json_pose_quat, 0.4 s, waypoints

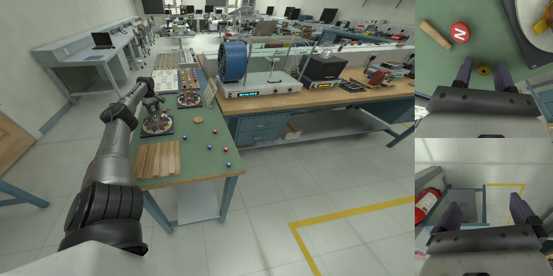R 363 -514 236, 0 0 -100, 0 100 0, 94. L 139 915 11, -1 0 -100, -85 -53 1, 45. Base. Head 69 45. Camera 189 76 511, 25 67 -70, 93 -36 0
{"right": {"position": [0.363, -0.514, 0.236], "rotation": [0.000, 0.000, 1.000, 0.000], "gripper": 0.094}, "left": {"position": [0.139, 0.915, 0.011], "rotation": [0.002, 0.876, -0.482, -0.003], "gripper": 0.045}, "base": [0.000, 0.000, 0.000], "head": [1.206, 0.778]}

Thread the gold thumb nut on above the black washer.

{"left": {"rotation": [0.001, 0.876, -0.483, -0.003], "gripper": 0.005}}
